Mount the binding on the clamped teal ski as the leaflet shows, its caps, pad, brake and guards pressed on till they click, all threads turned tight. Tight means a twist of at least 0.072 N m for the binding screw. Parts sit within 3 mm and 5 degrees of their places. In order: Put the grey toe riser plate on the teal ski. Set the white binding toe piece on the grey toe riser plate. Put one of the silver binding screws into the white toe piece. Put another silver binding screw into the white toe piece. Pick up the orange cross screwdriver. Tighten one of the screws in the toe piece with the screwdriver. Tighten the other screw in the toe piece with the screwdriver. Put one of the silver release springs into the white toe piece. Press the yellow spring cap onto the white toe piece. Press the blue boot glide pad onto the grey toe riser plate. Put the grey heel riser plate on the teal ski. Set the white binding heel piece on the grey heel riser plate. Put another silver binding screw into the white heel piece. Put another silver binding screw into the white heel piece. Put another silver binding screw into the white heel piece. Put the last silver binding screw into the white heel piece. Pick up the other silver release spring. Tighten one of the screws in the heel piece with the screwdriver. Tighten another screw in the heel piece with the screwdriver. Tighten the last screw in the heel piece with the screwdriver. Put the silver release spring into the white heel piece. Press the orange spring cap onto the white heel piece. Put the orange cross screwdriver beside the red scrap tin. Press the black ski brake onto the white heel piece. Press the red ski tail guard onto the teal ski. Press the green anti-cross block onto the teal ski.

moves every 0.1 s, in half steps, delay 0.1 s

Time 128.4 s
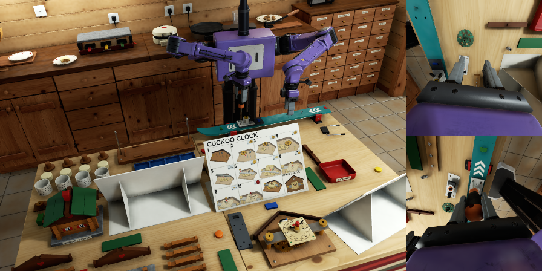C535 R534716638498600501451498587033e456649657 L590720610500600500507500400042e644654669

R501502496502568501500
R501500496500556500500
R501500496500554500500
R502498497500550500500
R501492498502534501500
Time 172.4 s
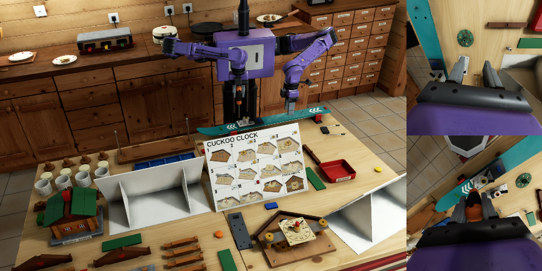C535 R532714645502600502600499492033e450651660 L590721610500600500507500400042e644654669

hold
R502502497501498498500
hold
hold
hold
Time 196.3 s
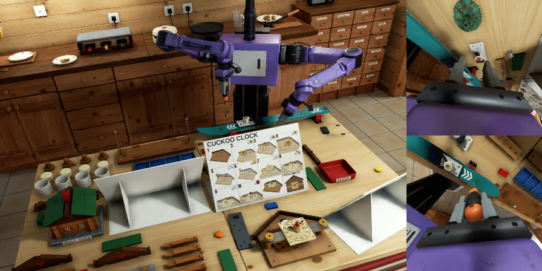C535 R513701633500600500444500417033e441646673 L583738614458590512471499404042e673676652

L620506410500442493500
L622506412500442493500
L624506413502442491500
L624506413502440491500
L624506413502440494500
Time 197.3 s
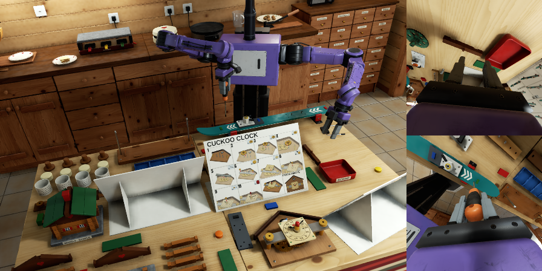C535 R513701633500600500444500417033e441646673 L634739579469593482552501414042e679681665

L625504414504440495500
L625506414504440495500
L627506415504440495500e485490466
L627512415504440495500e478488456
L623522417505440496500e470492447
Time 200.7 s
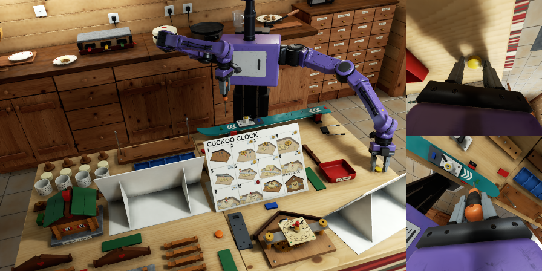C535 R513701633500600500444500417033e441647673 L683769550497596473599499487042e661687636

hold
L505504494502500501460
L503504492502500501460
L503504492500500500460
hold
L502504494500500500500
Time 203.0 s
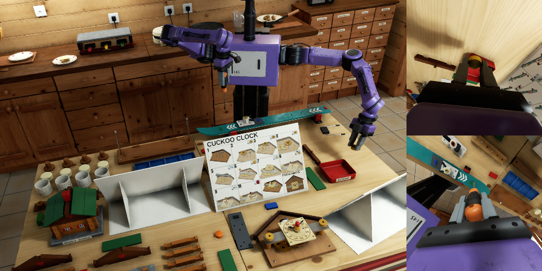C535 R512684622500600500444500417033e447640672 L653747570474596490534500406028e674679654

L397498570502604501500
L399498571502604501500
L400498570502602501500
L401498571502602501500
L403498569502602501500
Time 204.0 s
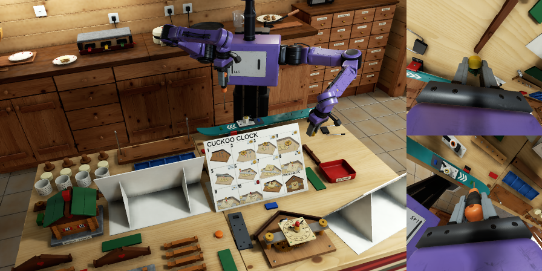C535 R512684622500600500444500417033e447640672 L614744598486596524413500450028e671677649

L407498563502600501500e471486463
L407496563502600501500
L407496563502600501500
L409498561502600501500
L407498560502600501500
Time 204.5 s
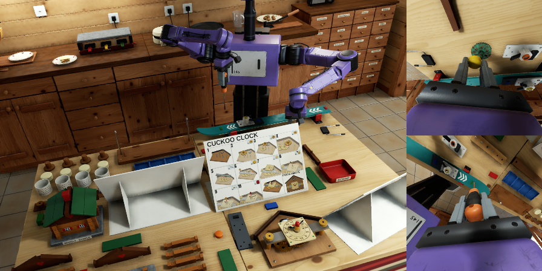C535 R512684622500600500444500417033e447640672 L595743611506596527402500521028e662674638

L405498559502600501500e434488448
L405496559500600503500
L405496559500600503500
L404496558500600503500
L403496555499600502500e395494456
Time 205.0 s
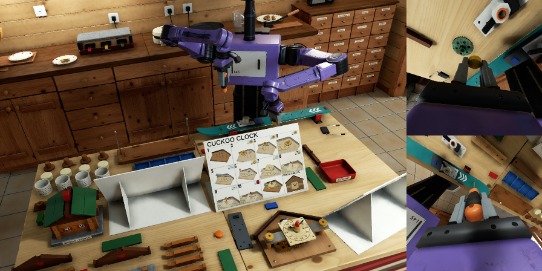C535 R512684622500600500444500417033e447640672 L575742624522596517441499581028e645671626

L402496556500600500500e392498461
L402496556500600500500e387504467
L401498555502600501500
L401500555500598503500
L407506550500592503500
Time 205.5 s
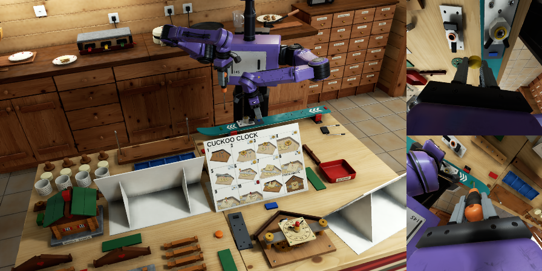C535 R512684622500600500444500417033e447640672 L555741636528596498509500600028e622672617

L419510544500578503500
L447510527502552501500
L472508514
hold
hold
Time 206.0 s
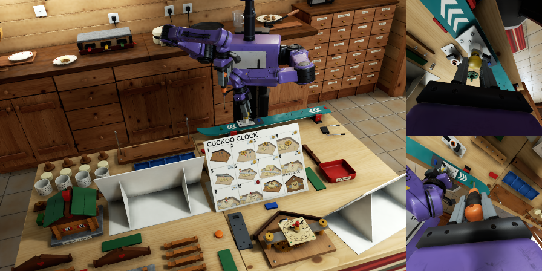C535 R512684622500600500444500417033e447640672 L542742643524596487550499587028e606676616

hold
L498504499500500500500
hold
L500508497
L500510497e494500501
L498512496e492502501
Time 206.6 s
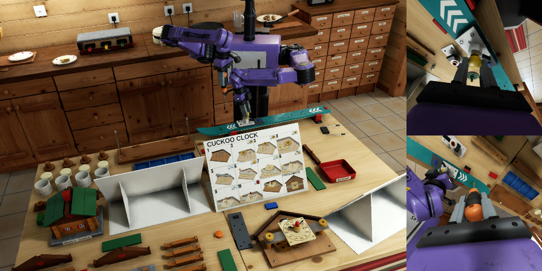C535 R512684622500600500444500417033e447640672 L542742643524596487550499586028e605676616

L497512498498500499500e490502500
L497512498e490500500
L498514499e489500502
L498516499e496500499
L500516497e494498501
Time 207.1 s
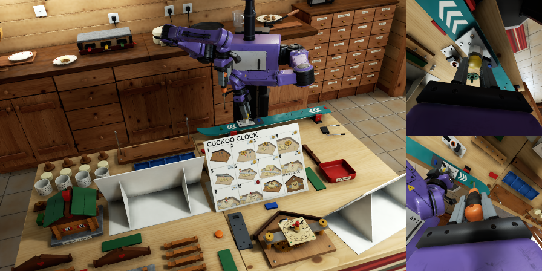C535 R512684622500600500444500417033e447640672 L542744643524596486550500586028e605678616

L500516497
L500514497
hold
L500504497
hold
hold
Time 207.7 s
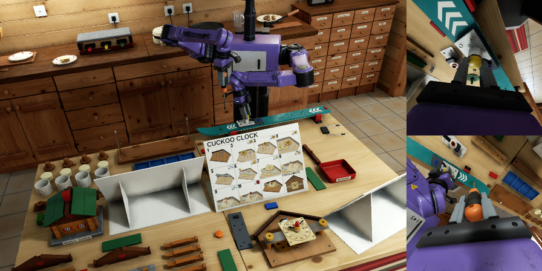C535 R512684623500600500444500417033e447640672 L542746643524596486550500586028e604680616

hold
R500502497
hold
L500508497
L501514498
L501520498
L502524497
L502526497
L502526497
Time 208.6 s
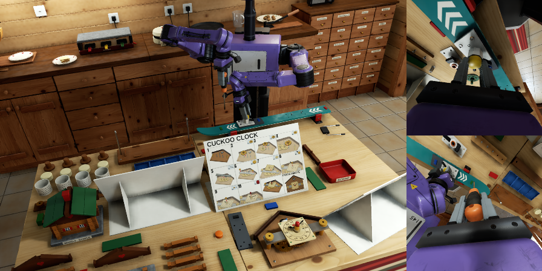C535 R512684623500600500444500417033e447640672 L542746643524596486551500586029e604680616

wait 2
L502522497
L500514497
L500508497
L500502497
L500500497
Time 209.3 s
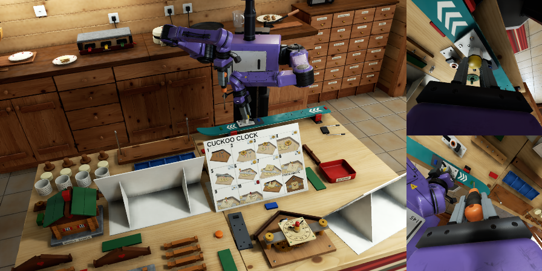C535 R512684623500600500444500417033e447640672 L542746643524596486551500586028e604679616

hold
hold
hold
L500500497500500500510
L500500497500500500507
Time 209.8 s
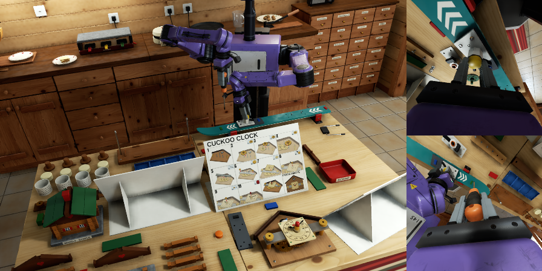C535 R512684622500600500444500417033e447640672 L542746643524596486551500586034e605679616

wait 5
L498502499
hold
hold
R500464497 L496486499507500508500
R500426497 L493470502512500517500
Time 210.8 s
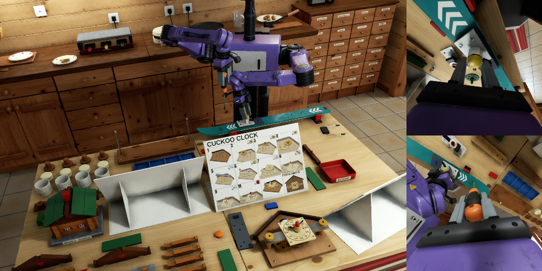C535 R512684622500600500444500417033e447640672 L542745643524596486551500586035e604679616

R502402497 L491460508520500533500e571522499
R504406498 L492462511526500542500
R504436498 L492474507521500536500
R502466497
L497498498506500509500
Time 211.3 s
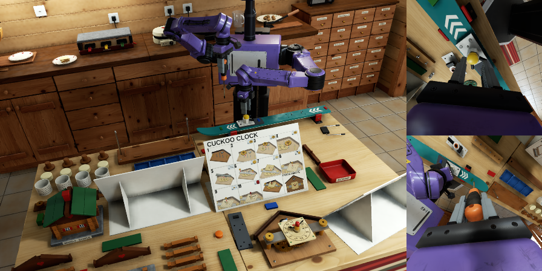C535 R513666623500600500444500417033e453633675 L541738645501600500551500586035e619685616

hold
hold
hold
B499500496
B497500485
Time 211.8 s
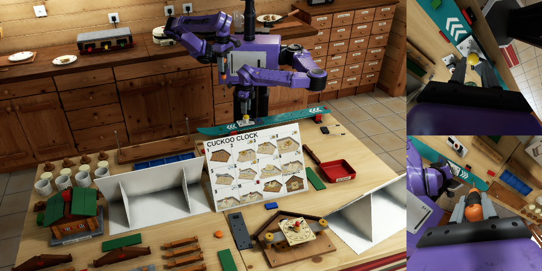C535 R512666623500600500444500417033e453632675 L540738645500600501551500586035e620686616

B494500469
R494500501 L494502501 B491500455
B489501445
L498502503 B488501436
R502502507 B488501432
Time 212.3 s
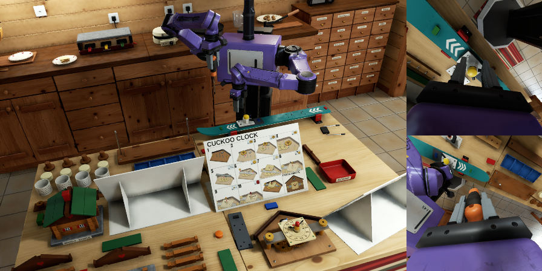C535 R498666634500600501431501427033e449632693 L530738651500600501564499577035e607686612

B488501434
L504500508 B488501440
B489501449
R504502495 B492501461
B496500474
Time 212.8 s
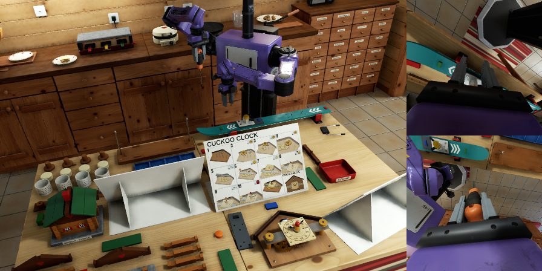C535 R483666657500600500416500445033e447632727 L517737667500600500580500560035e581685609

B499500487
R507504480 L505506486 B503500495
R507504480 B505500498
B504500496
B507500497
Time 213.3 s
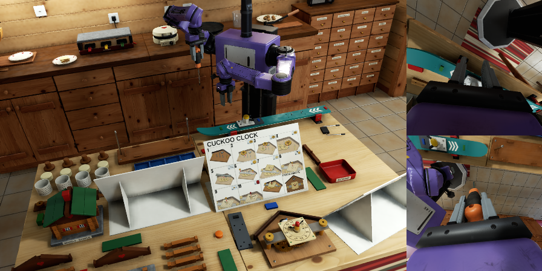C535 R481666658500600500415500447033e450632728 L516738667500600500581500558035e580686607

L501502496 B518500501
B533500504
B545500503
B553500505
B558500506
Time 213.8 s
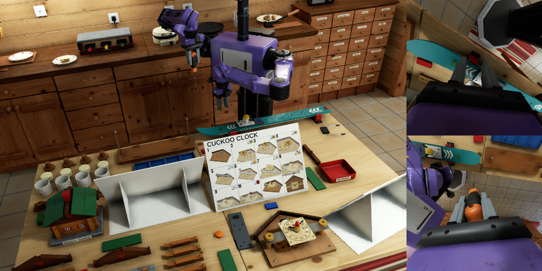C535 R474666643500600500417500445033e441632716 L509737653500600500579500561035e574686597

B559500507
B555499507
B548499507
B537499506
B524499506
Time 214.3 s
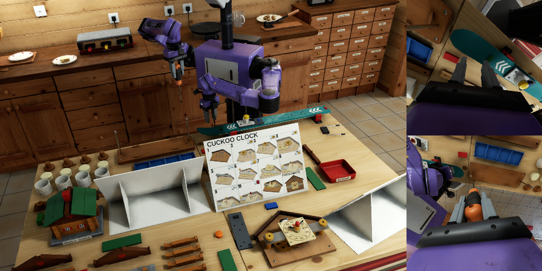C535 R458667613501600501419501442033e425631682 L492738625501600501577499564035e563686570

hold
hold
hold
hold
hold
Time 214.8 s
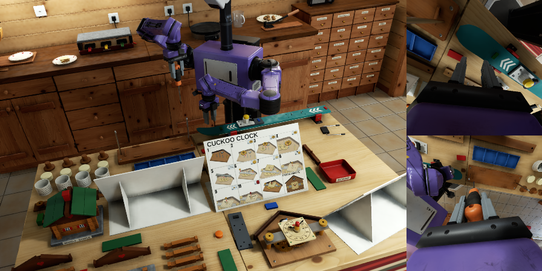C535 R458666612500600500419500442033e424631680 L493738624500600501577500564035e563686568

hold
hold
hold
hold
hold
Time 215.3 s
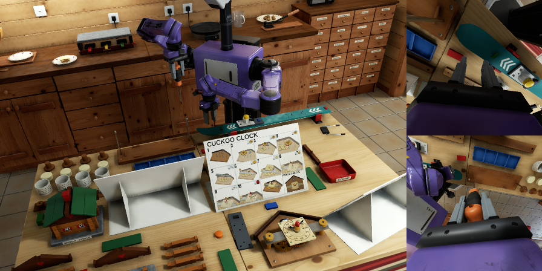C535 R459666612500600500419500441033e424631679 L493738623500600501577500564035e563686568

hold
R505502496 L504496498500500500505 B500500500
L504464498
L503426500
L503392500e463414509
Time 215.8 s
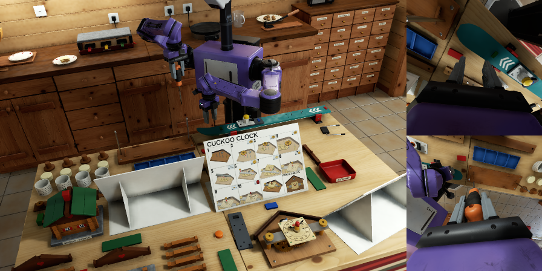C535 R459666612500600500419500441033e424631679 L493735623500600500577500564040e563684568

L504372498e464404515
L504364498
L506362492500496500500
L514376475500472500500
L526394452500444500500
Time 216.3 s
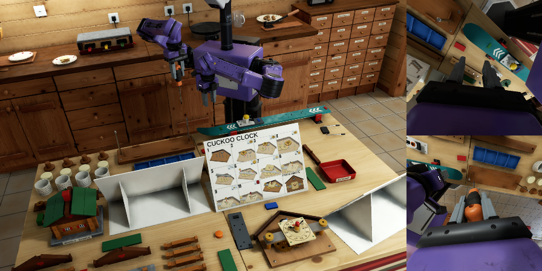C535 R459666612500600500419500441033e424631679 L493708623500600500576500565040e564667570

L538426426500418500500
L548454406500406500500e561448519
L554478395502400501500e564470515
L556492389500400500500e562482514
L557500388500400500500
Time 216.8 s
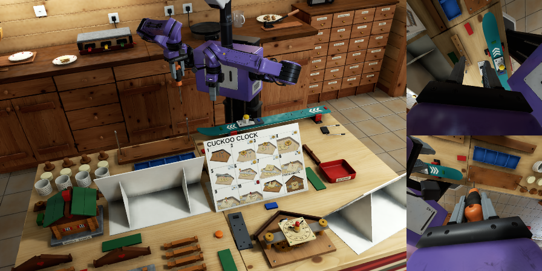C535 R459666612500600500419500441033e424631679 L501695607499600500526500597040e581655573

L557502388501400498500
L557504388501398498500
L557504388498398499500
L558504386498398499500
L557504388498398499500e517492510
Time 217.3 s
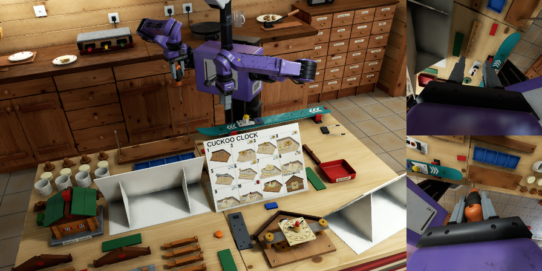C535 R459666612500600500419500441033e424631679 L513695584499600501455499589040e599656578

L557504388498398499500
L556504387498400499500
L556504387498400499500
L557504385500400497500
L557504388500398497500
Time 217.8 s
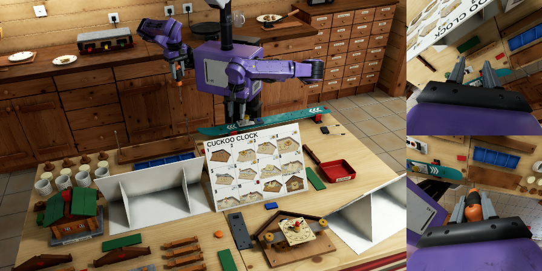C535 R459666612500600500419500441033e424631679 L524695561499600501407499537040e608658581

L556504387498398499500
L556504387498398499500e478480496
L556504387498398499500e473480492
L556504387500398497500e467480490
L556504387500400497500e462474491
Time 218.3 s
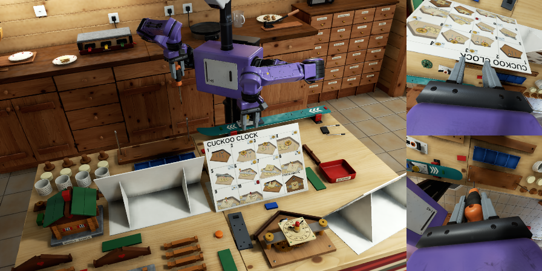C535 R459666612500600500419500441033e424631679 L535695539499600501406499465040e609657582

L556504387498400499500e456472489
L556504387497400498500e450472487
L554510388497398498500
L553520390498398499500
L549542399498398499500
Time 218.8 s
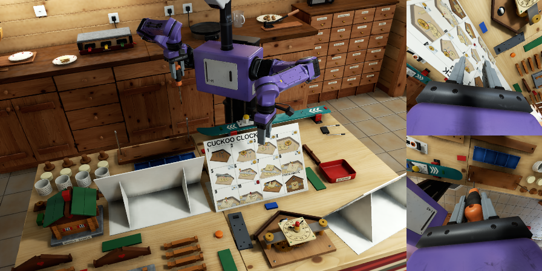C535 R459666612500600500419500441033e424631679 L547695516500600501454500411040e603655580

L541566413498402499500
L527594438498414499500
L516616462498432499500e484520485
L507634480498458499500e498530489
L502644491e504534491
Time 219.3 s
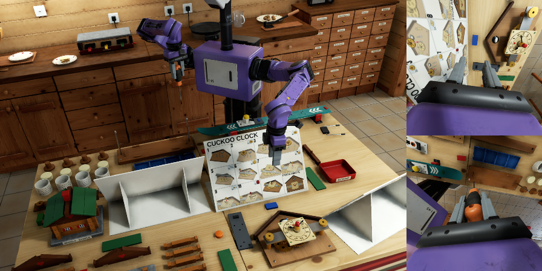C535 R459666612500600500419500441033e424631679 L554714502500600500517500401040e595659575

L501648496e501536488
L500648497e497538488
L500648497
L500644497
L500630497
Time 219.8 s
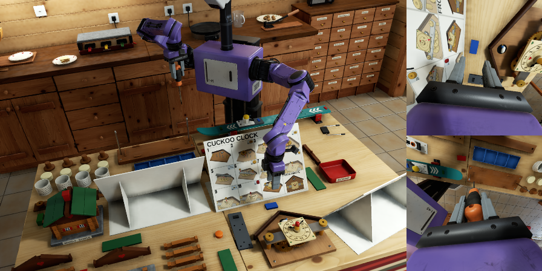C535 R459666612500600500419500441033e424631679 L554743502500600500520500402040e595670572

L501610496
L501574496
hold
hold
hold
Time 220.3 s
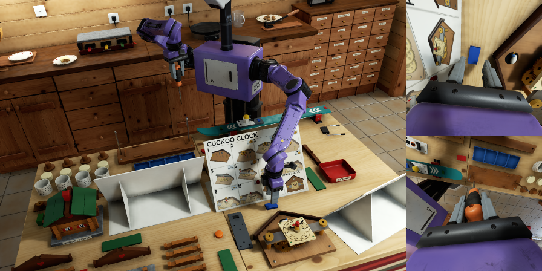C535 R459666612500600500419500441033e424631679 L554758502500600500519500402040e592675570

hold
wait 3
L504504495
hold
hold
hold
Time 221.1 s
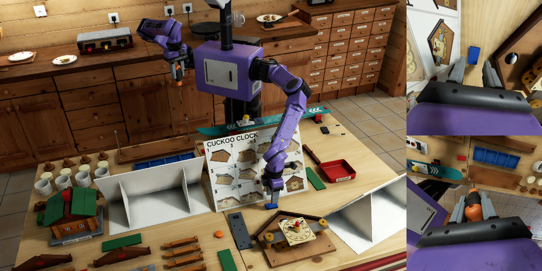C535 R459666612500600500419500441033e424631679 L554758502500600500519500402040e592675570

L500528497
L498550499
L498562499
L500558497
L501546496
L500534497
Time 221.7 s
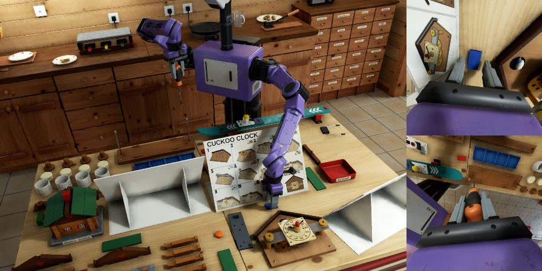C535 R459666612500600500419500441033e424631679 L554765502500600500519500402040e590679569

L500522497
hold
hold
hold
hold
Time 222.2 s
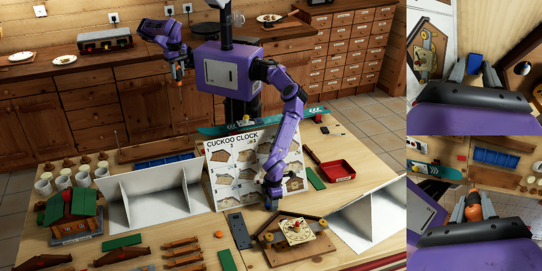C535 R459666612500600500419500441033e424631679 L554770502500600500519500402040e589681569

L501504496502498501460
hold
hold
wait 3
L498476496e509476502
L498444496
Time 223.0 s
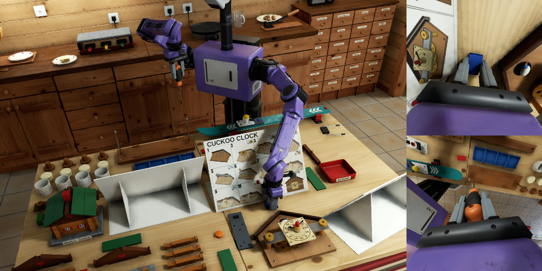C535 R459666612500600500419500441033e424631679 L554769502500600500520500402027e589681569

L497412498500500500500
L498398499
L497392500
L496392499
L498404499
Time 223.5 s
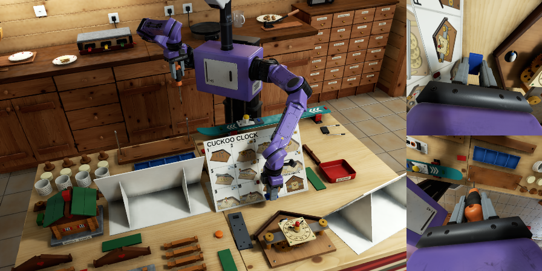C535 R459666612500600500419500441033e424631679 L553753503500600500520500402027e593673571

L498422499e506460509
L500450497
hold
hold
hold
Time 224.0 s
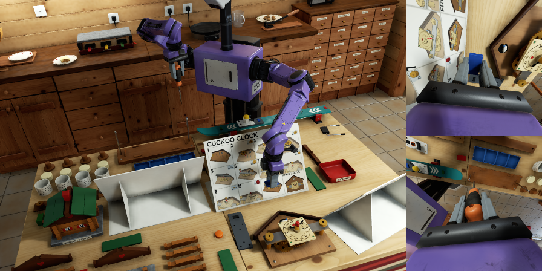C535 R459666612500600500419500441033e424631679 L553737503500600500520500402027e596667573

hold
hold
B499500504
B497500516
B495500533
L507504498 B492500549
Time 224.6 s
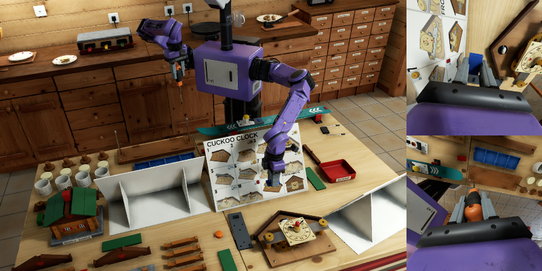C535 R461667610501600500421501439033e425631675 L558737504500600500523500403027e601667577

R510498497 L510504497 B489499559
R510498497 B488499565
L506502499 B488499565
B488499561
B490499553
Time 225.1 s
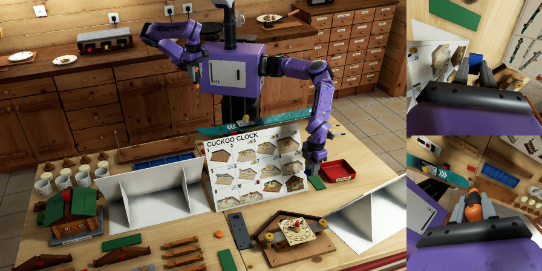C535 R483666602500600501435500424033e432631659 L600737519500600500543500410027e624667597

B493499542
L498502496 B496499527
R498502496 B498499512
L493504492 B492499504
B481499502
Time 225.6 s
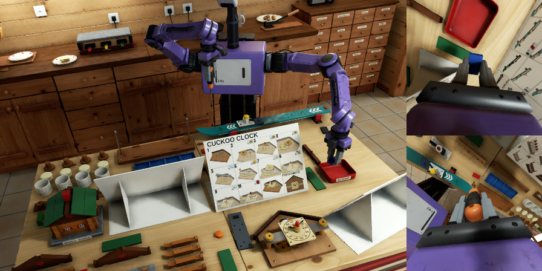C535 R497666600500600500446500416033e438631650 L623737532499600500554500416027e637667613

B467499501
B455500498
B446500496
B440500497
B438500501
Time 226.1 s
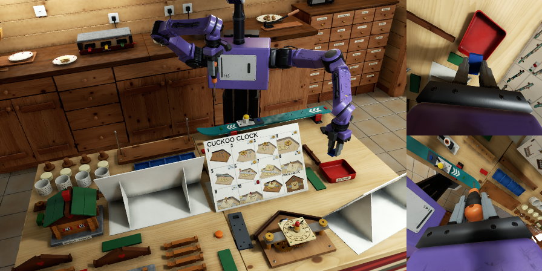C535 R501666624500600500447500415033e439632676 L628736557499600500555500416027e640666638

B439500501
B442500501
B447500501
B455500501
B466500501
